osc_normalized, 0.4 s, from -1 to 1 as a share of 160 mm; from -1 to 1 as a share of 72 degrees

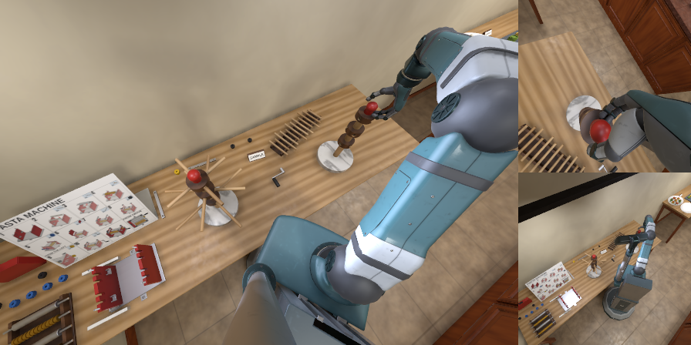R 651 44 1232, 18 57 -80, -24 -76 -60, 48, tips 15 15 124, 24 78 125, 6 78 125. Base. Camera -6 200 1737, 38 19 -90, 45 -89 0

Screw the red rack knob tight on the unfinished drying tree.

[-0.015, -0.004, -0.020, 0.000, 0.000, 0.000, 0.56, 0.001, 0.080, 0.000, 0.000, -0.084, 0.000, 0.000, -0.088, 0.000, 0.000, 0.000, 0.000]
